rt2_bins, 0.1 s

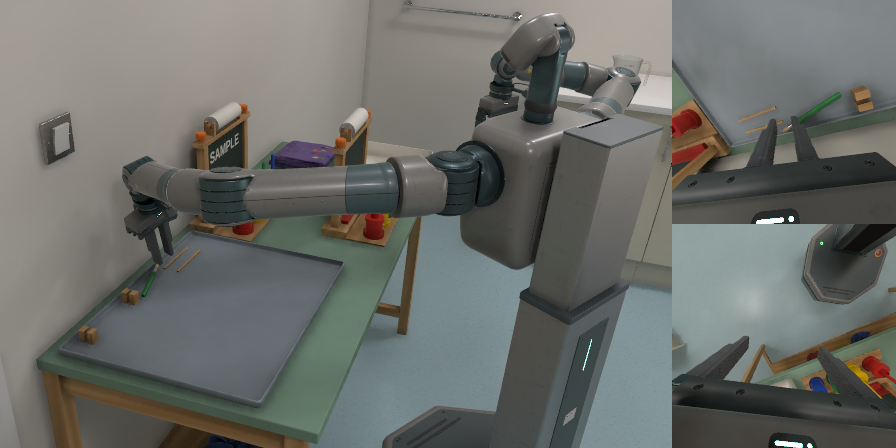R 423 -383 992, 1 0 -100, 0 100 0, 128. L 664 573 829, 20 -23 -95, -25 93 -28, 27. Base. Camera -676 1199 1671, 66 -59 -46, -64 -76 6

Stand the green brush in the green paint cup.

0 128 128 128 128 128 128 0 126 131 129 121 134 155 202 128 128 128
